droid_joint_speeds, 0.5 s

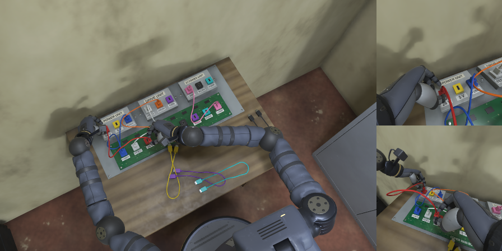R joints 64 13 -65 93 37 -68 82, 594 109 146, 1 55 -84, 100 0 1, 3, tips 15 35 124, 16 60 125, 7 45 63, -10 43 56, -22 42 51. L joints 66 30 -48 46 74 -55 10, 759 256 79, 0 -44 -90, -100 0 0, 13, tips 15 -27 124, 15 -67 125, 6 -43 73, -10 -41 62, -22 -40 57. Torso joints 661. Base. Camera 152 223 1489, 30 -19 -94, -47 -88 3

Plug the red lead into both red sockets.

[0.03, -0.04, -0.02, -0.08, -0.03, 0.00, -0.03, 1.00, 0.000, 0.000, 0.000, 0.000, 0.000, 0.000, 0.000, 0.000, 0.000, 0.000, 0.000, 0.000, 0.000, 0.000, 0.000, 0.18, 0.07, 0.07, -0.01, 0.05, -0.23, -0.02, 0.86, 0.001, -0.004, 0.000, 0.001, 0.004, 0.000, 0.000, 0.000, 0.000, 0.000, 0.000, 0.007, -0.001, 0.000, 0.002, 0.001, 0.000, 0.000, 0.000]
